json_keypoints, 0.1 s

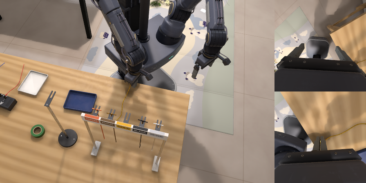R 256 -306 839, 1 -1 -100, 29 -96 1, 2. L 445 -25 932, 0 0 -100, 0 -100 0, 110. Camera 766 -743 1871, -39 35 -85, 64 77 3
{"right": {"points": [254.3, -304.4, 958.6, 252.4, -294.9, 838.5, 258.9, -316.3, 838.8]}, "left": {"points": [444.9, -24.9, 1051.8, 444.6, -89.6, 931.7, 444.6, 40.4, 932.0]}}

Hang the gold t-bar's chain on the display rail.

{"right": {"points": [275.2, -315.4, 1005.4, 276.5, -312.6, 885.0, 283.2, -331.8, 886.4]}, "left": {"points": [445.0, -24.8, 1051.7, 444.9, -89.7, 931.6, 444.8, 40.3, 931.7]}}
